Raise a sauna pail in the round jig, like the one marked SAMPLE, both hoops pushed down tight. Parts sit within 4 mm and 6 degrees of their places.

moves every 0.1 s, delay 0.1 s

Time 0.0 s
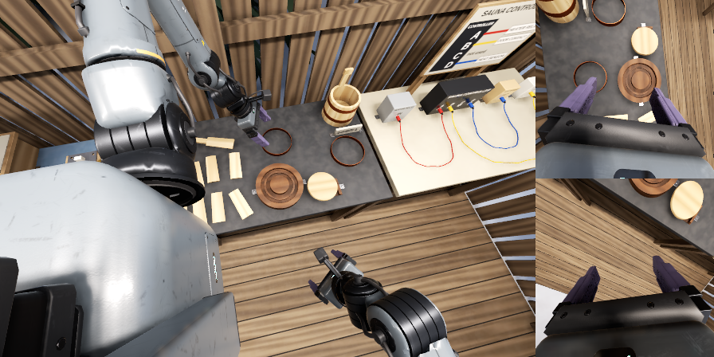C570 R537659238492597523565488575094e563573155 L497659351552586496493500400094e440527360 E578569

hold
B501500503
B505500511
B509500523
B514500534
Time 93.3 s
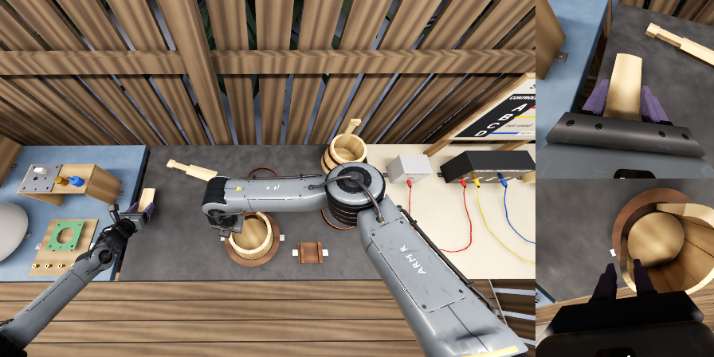C565 R468688286492600501598508483032e541592284 L372717317502562579600499499055e372618210 E500566

R496483502499495510500 L545476483510523492500
R494486503499493514500 L551478480511526491500
R492489504499492518500 L554478479512528491500
R489490505499490522500 L553477478512528491500
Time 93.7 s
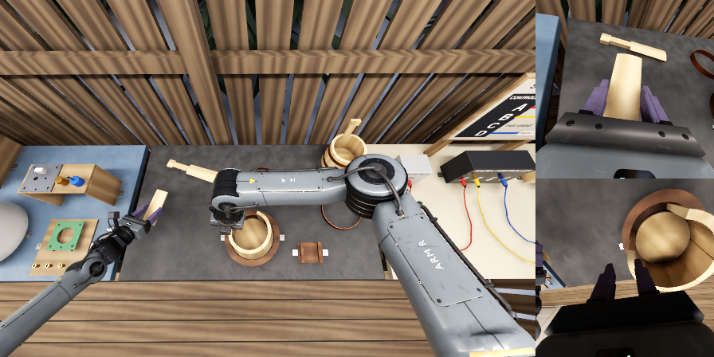C565 R466681287478598499597521489036e551589286 L390706309534549580593491465055e368612205 E500566

R489490505499489524500 L552477477512528491500
R489490505498489524500 L552476477512529491500
R489489504498489524500 L552477476512529491500
R490489504499490524500 L550477475511528491500
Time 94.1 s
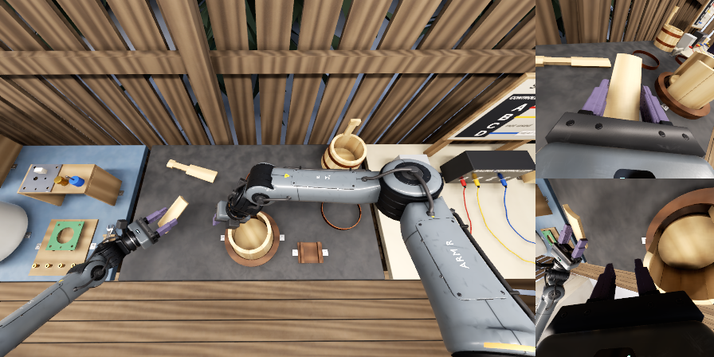C565 R462676289448585491585553503036e568594285 L414696299571528564569490428055e367610207 E500566

R492491504499491522500 L546479476510526491500
R493492503499492518500 L539482479509523492500
R495494503500495512500 L527487486507517495500
R498496502500497507500 L516492492504510497500
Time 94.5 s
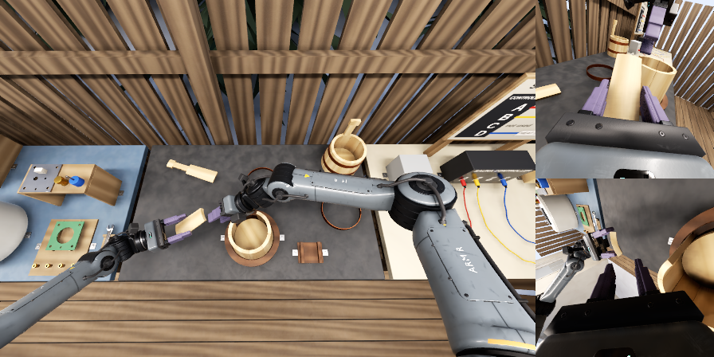C565 R458672291426564481563577513036e577601282 L434686289593510535536496407055e367610215 E500566

R499498500499499504500 L509496496502505498500
R499500500499500502500 L505498498501502499500
hold
R500500500
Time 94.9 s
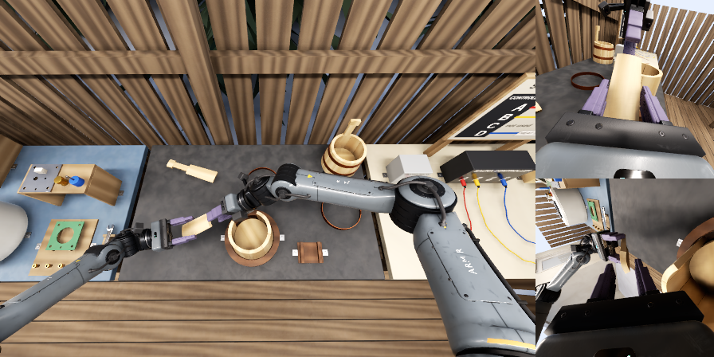C565 R457671292422558479556581514036e578602281 L439684286596505526526499403055e368610218 E500566

hold
hold
R497502499
R493504498501500500500
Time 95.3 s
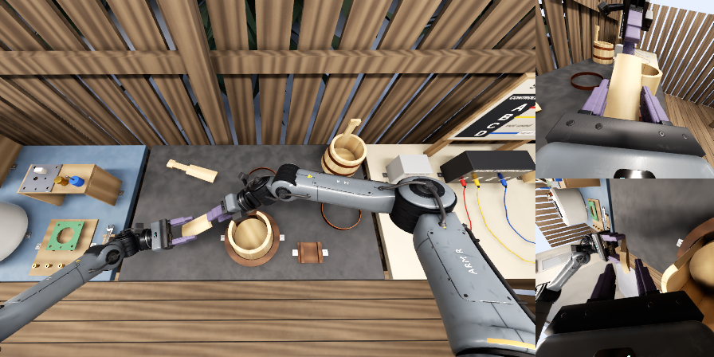C565 R457671292422558479556581514036e578602281 L439684286596506526526499403055e368610218 E500566

R489507496
R486509495
R485510495
R487509497
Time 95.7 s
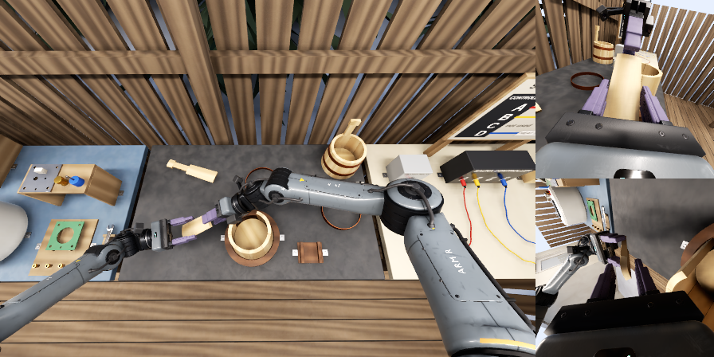C565 R452675290422558479556581515036e574604281 L439684286596506526526499403055e368610218 E500566

R492507498
R495504498500500500464
hold
hold
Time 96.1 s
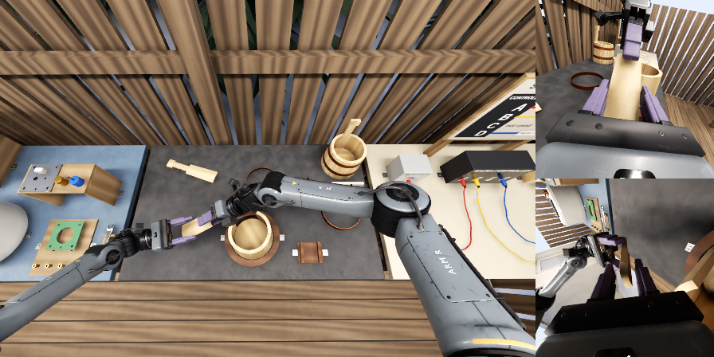C565 R448677289421558479556581515036e569606280 L439684286596506526526499403055e368610218 E500566

hold
hold
hold
L500500500500501500517
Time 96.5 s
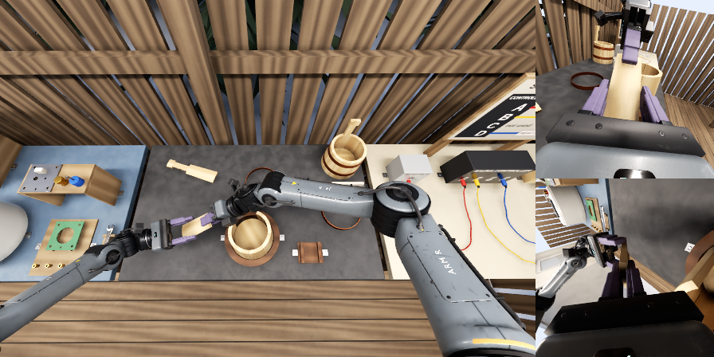C565 R448677289422558479556581515013e569607280 L438684286596506526526499403055e368610218 E500566

hold
R500500500
hold
hold
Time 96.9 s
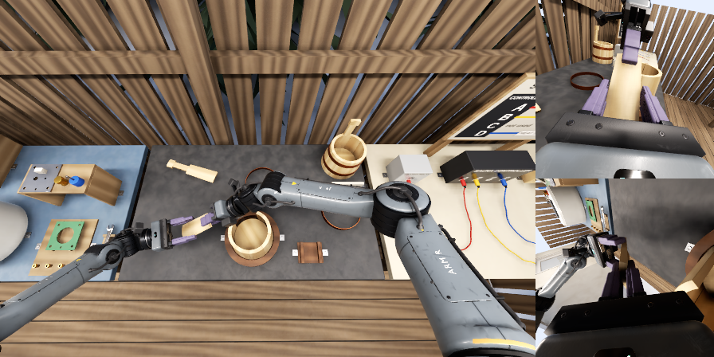C565 R448677289422558479556581515012e569607280 L438684286597506526526499403061e368610218 E500566

hold
hold
R502498501e502495503 L498500500
R505497502e504494503 L496500499
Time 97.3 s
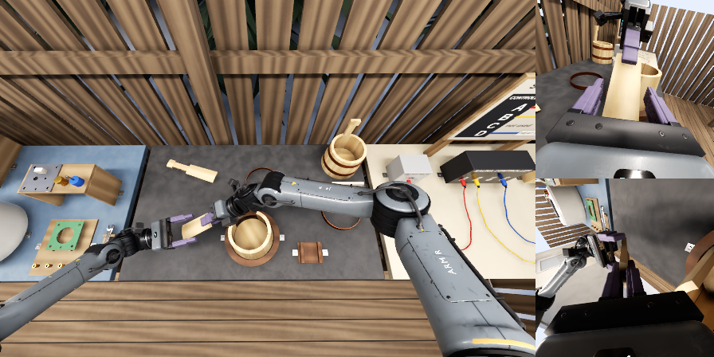C565 R448677289422558479556581515012e569607280 L438684286597505525525499403072e368610218 E500566

R509495504499503498500 L494499499
R511494506498507495500 L492500498
R513496510497513490500 L490501498
R513498511495518487500 L487501499500500502478
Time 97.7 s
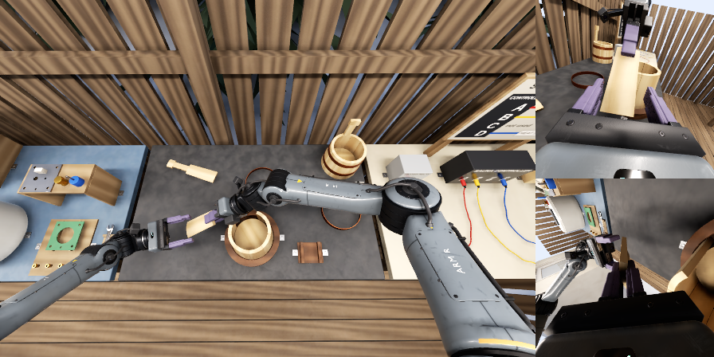C565 R453675291424563484562578509012e572604281 L435684286597506525525499403072e367609218 E500566

R513500512493523484500 L484502501500501504500
R513501513492525482500 L483505503500503505500
R514501514493526481500 L482507507499504507500
R515501514493526481500 L482509510499505509500
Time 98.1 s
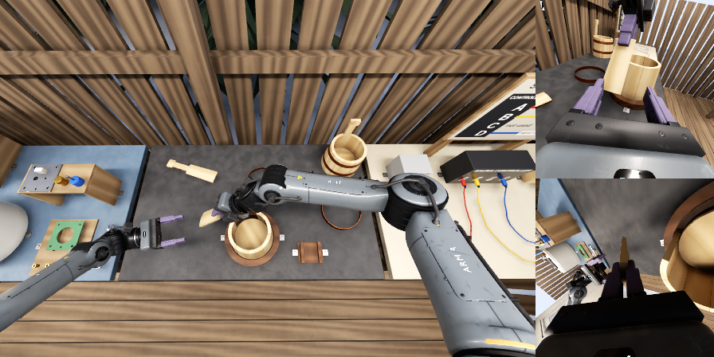C565 R459675297439579501577559476012e573601282 L428686286597512522523501403062e366607220 E500566

R515501513492526481500 L481512512499506512500
R515501512492527481500 L482514515499506514500
R515501511492527481500 L481515517498507515500
R516501510492525481500e459485503 L481516518498507516500
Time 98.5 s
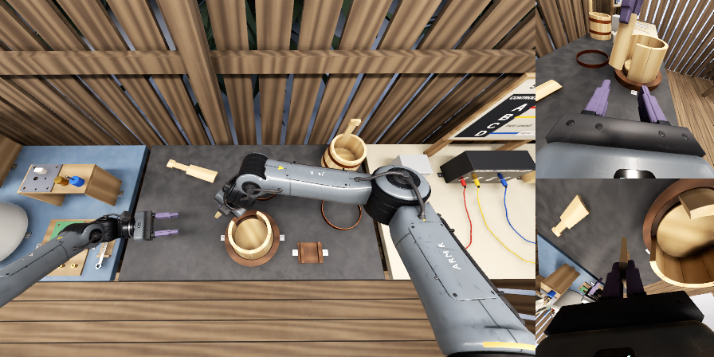C565 R466676302467594510572532439012e563597285 L420691292594530514514502401050e367603230 E500566

R515502507494522483500e461480502 L481516519499507516500e509487534
R513506502495517485500e466480501 L481516517498507515500e511487535
R511512496496510490500e477487499 L482513515498507514500e512490530
R508516491498503495500e490499498 L485512513499506512500e512493525
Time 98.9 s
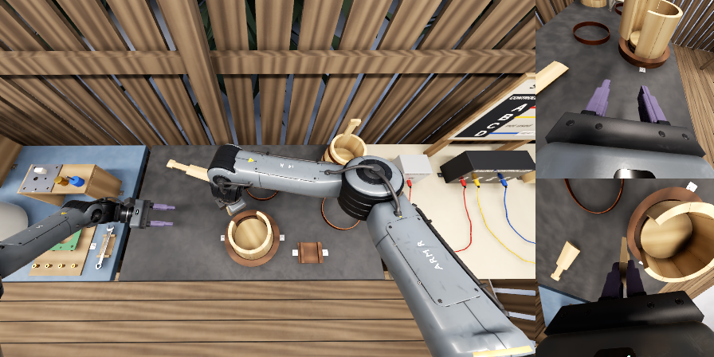C565 R472678304492599508555511417012e547590285 L411698300586551503502501400050e371598244 E500566

R506518488499498498500 L488510511499505510500
R504518487499496499500 L490508508499503508500
R503513491500497500500 L493505506500502505500
R501508494500498500500 L496503503500502503500
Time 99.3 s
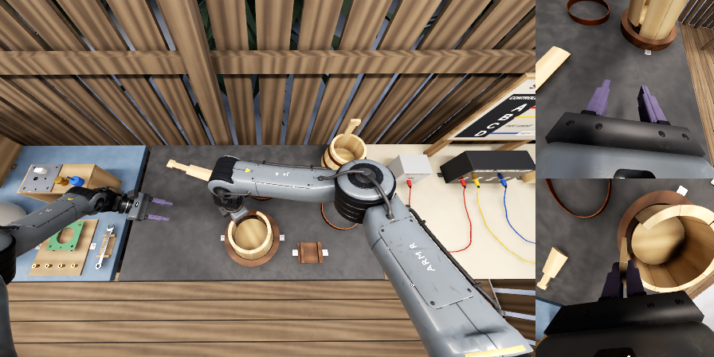C565 R474685300496600506557507418012e545592285 L406702305578562497496500400050e376596253 E500566

R501504498 L499502502500501502500
R500501500500499500500 L500501501
hold
L500500500
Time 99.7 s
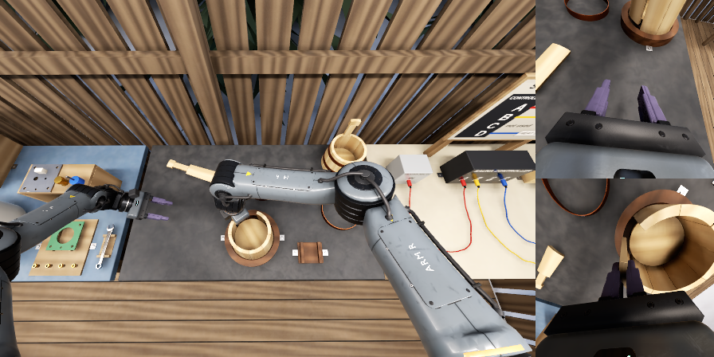C565 R475687299496600506559507420012e545593284 L405703305577564496494500400050e377596255 E500566

R500500500
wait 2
R500501500
R500502499500499500500
R500504498500497500500
R499506497500497500500
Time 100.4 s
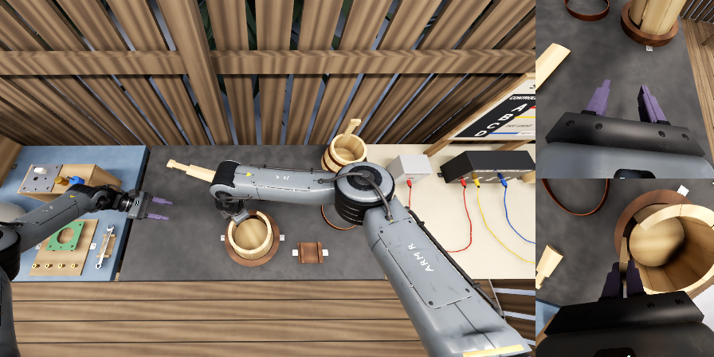C565 R475688298496600506560507420012e545593284 L405703305577564496494500400050e377596255 E500566

R499507497500497500500
R499508498500497501500
R499508498
R500507499500499500500
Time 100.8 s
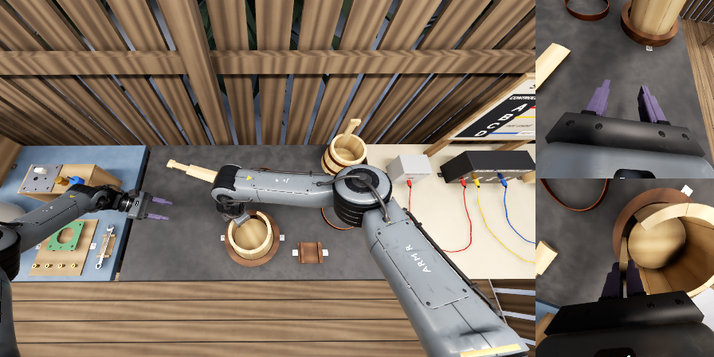C565 R474691297495600506563508423012e545595284 L405703305577564496494500400050e377596255 E500566

R500505500
R500503500500500500519
hold
hold
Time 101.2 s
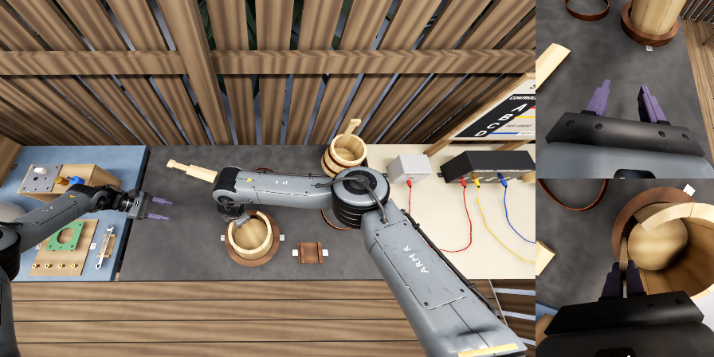C565 R474693297495600506564508423012e545596283 L405703305577564496494500400050e377596255 E500566

R500501500
hold
hold
hold
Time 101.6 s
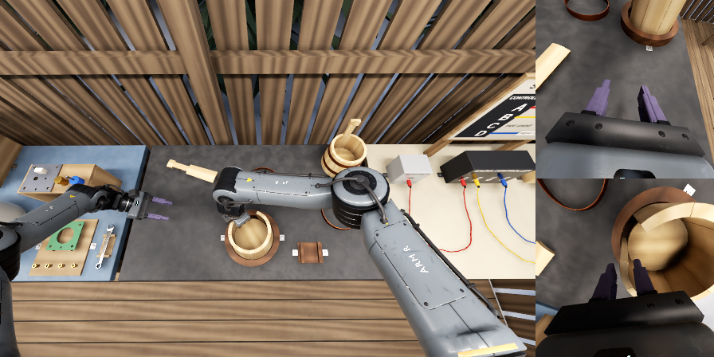C565 R474693297495600506564508423031e545596283 L405703305577564496494500400050e377596255 E500566

R500496500
R500492500
R500486500
R501481500500498500500
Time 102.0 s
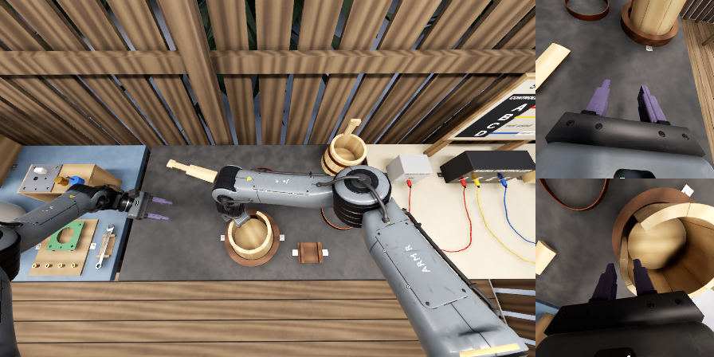C565 R474691297495600506564508423031e545595283 L405703305577564496494500400050e377596255 E500566

R507480500500494500500
R513482499501489500500
R521488499503482499500
R526494498503475499500
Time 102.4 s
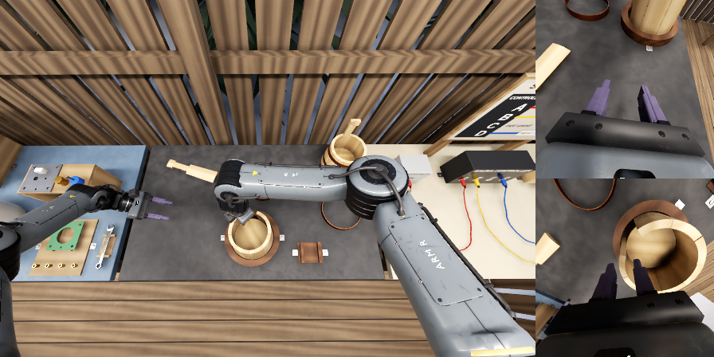C565 R478682297494600507573509433031e550590286 L405703305577564496494500400050e377596255 E500566

R530497497503472500500e532486506
R532498497503470500500
R533498497503470500500
R533498497504470500500
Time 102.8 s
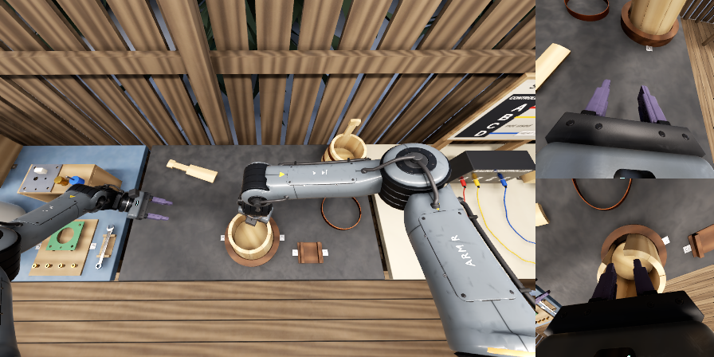C565 R492681296491599509595511471031e564585288 L405703305577564496494500400050e377596255 E500566

R534500497504470500500
R535502497503470499528
R538506497503471499500
R543512497503472500500e541493490
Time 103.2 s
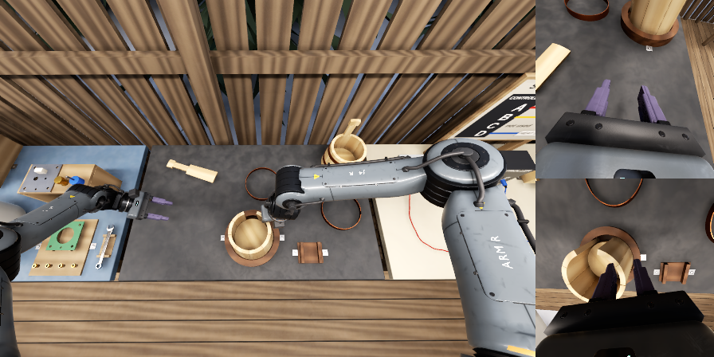C565 R507681294488599509598510518031e580580288 L405703305577564496494500400050e377596255 E500566

R549518497503473500500e545496486
R552522498504474500500e543498483
R554525497503474500500e544504478
R554526497503474500500e547513471
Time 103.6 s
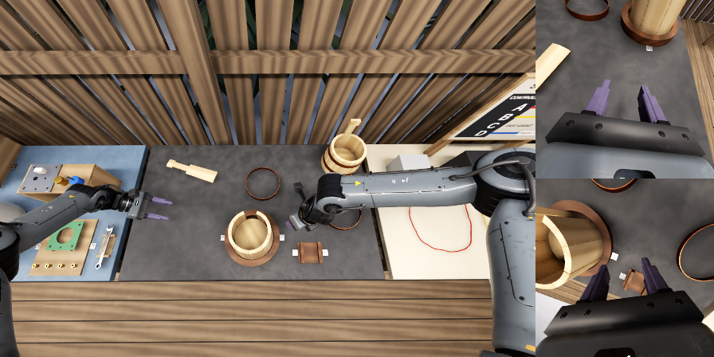C565 R530690293484598509582508556060e599577282 L405702305577564496494500400050e377596255 E500566

R555527496503474500500e546517466
R555526496503474500500e541515465
R555526497503475500500e534509468
R554526498504475500500e528510469
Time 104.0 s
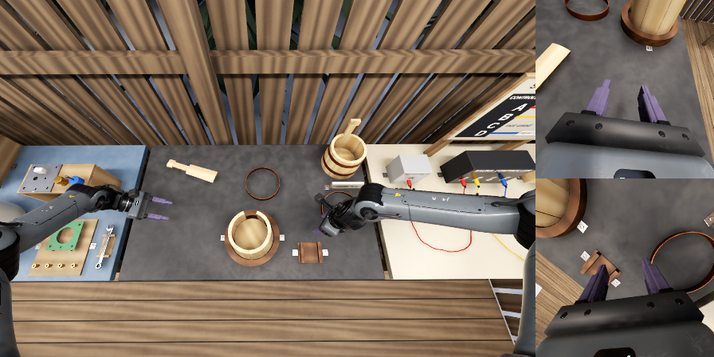C565 R554702291481598506554505584059e618583268 L405703305577564496494500400050e377596255 E500566

R549523498503476500500e521509474
R544520497502479500500e516508478
R530514499502486500500
R518509498502492500500
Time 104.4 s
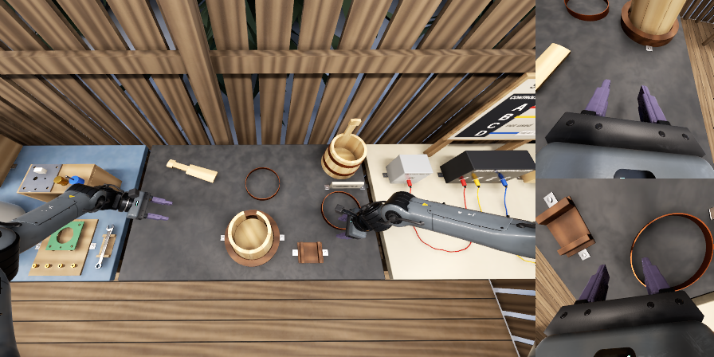C565 R575711290480598504524501597059e628587256 L405702305577564496494500400050e377596255 E500566

R508504500501496500500
R504502500500498500500
hold
hold
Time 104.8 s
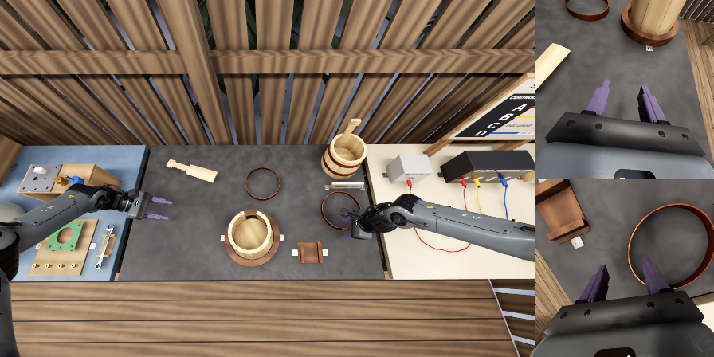C565 R579713290479598504518500598059e629588254 L405702305577564496494500400050e377596255 E500566

hold
R500500500 B502503498
B507510492
B515521483
B524531475
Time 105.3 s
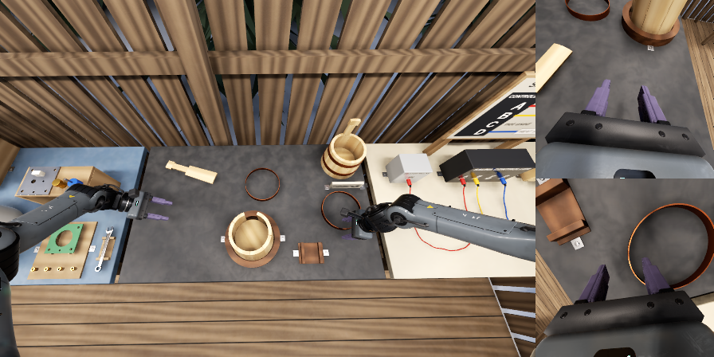C565 R578713290479598504519500598059e629588254 L405703307577564495494500400050e377596255 E500566

B530539468
B534544464
B536546461
B537547461
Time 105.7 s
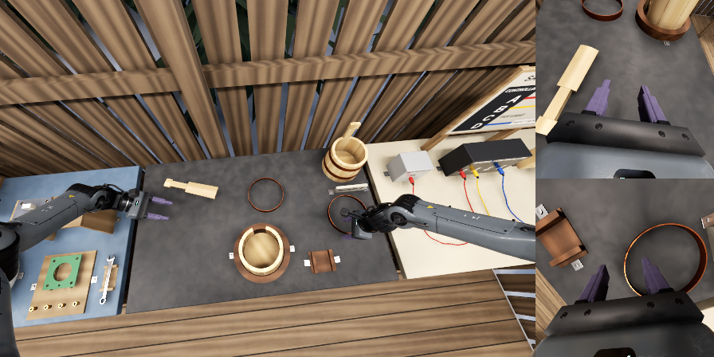C566 R572713291479598504518500598059e624588256 L398703307577564496494500400050e372596254 E500566

B534544463
B530539467
B525532473
B518523481
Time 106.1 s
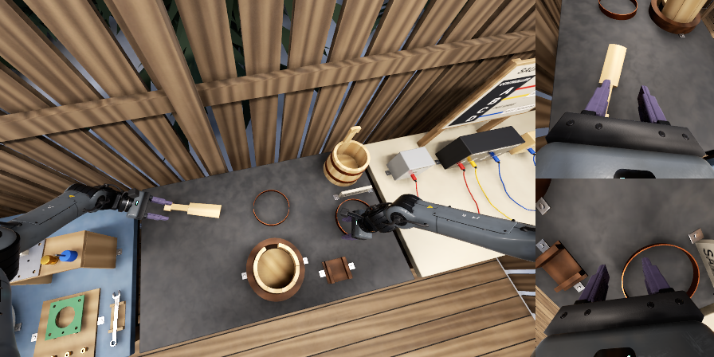C566 R578708294479598504519500598059e629583257 L404698311577564495493500400050e377591258 E500566

B509512490
hold
hold
hold
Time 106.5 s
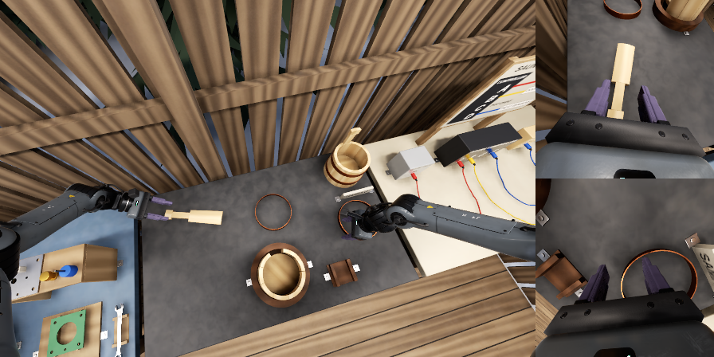C566 R578711289479598503518500598059e628585253 L405700303577564496495500400050e376593253 E500566

hold
hold
hold
L501504500
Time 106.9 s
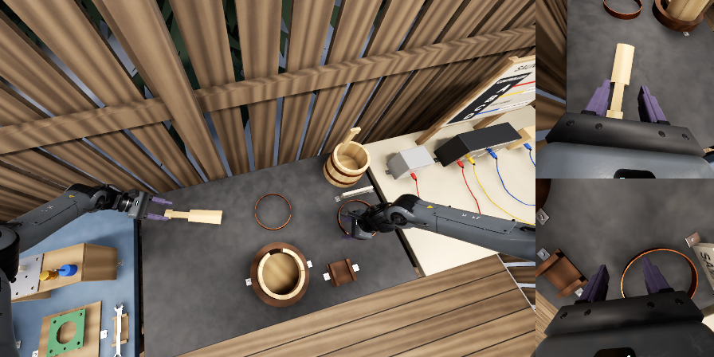C566 R578711289479598504518500598059e628585253 L404700304577564496495500400050e376593253 E500566

L503510501
L506518502
L507524503
L508528503500501500500
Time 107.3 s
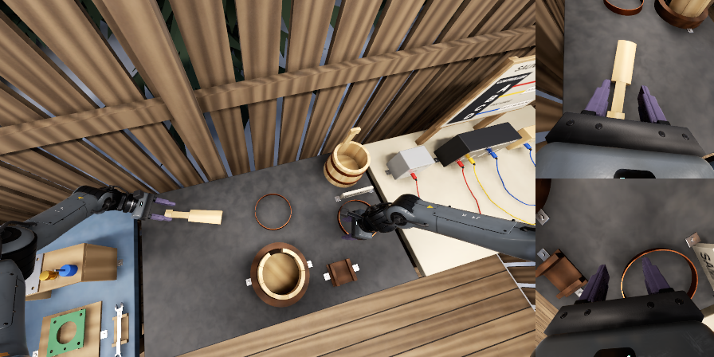C566 R578711289479598504518500598059e628585253 L406706304577564496495500400050e379598254 E500566

L508528503
L508524502
L506519501
L504514501
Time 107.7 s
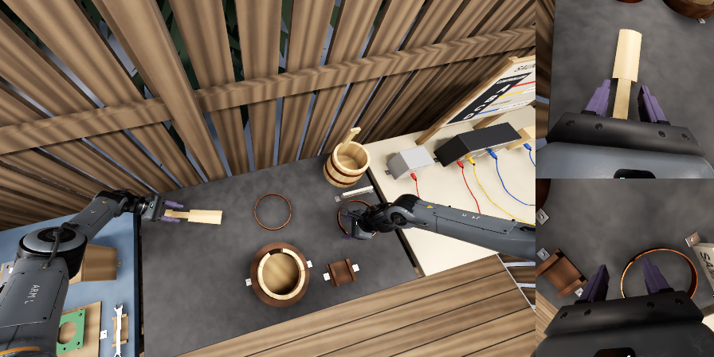C566 R578710289479598504518500598059e628585253 L409717305577564495494500400050e391611257 E500566

L503509500
L502506500
L501504500500500501460
L501502500499500500460
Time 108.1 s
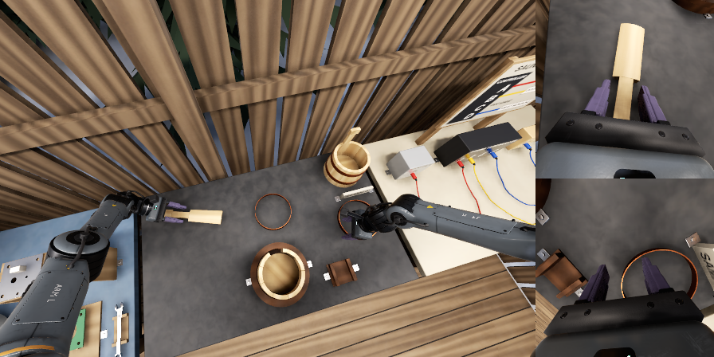C566 R578711289479598504518500598059e628585253 L411721305577564495494500400050e399618256 E500566

L499500500500500500460
hold
L500500500500500500460
L501500500500500500468
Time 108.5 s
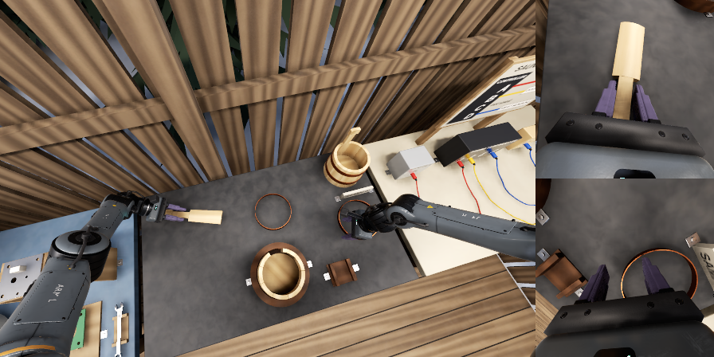C566 R578711289479598504518500598059e628585253 L410721305576564495494500400026e399618256 E500566

L501500500
hold
hold
L500496500
